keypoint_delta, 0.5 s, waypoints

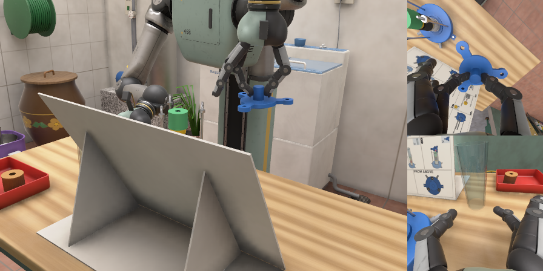R -218 380 891, -36 34 -87, -93 0 38, 70, tips 0 -44 145, 23 100 132, 0 43 147, -23 103 129. L 111 180 742, 1 100 1, 99 -1 -11, 15, tips 0 18 144, 23 -77 145, 0 -15 146, -23 -81 144. Camera 438, 1 35 94, 100 -2 0

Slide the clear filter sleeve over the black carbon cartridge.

R480518456505499499496499502t500500500i500503497m500500500r500500500 L500500500486500501515499498t500483493i500500500m500531483r500500500
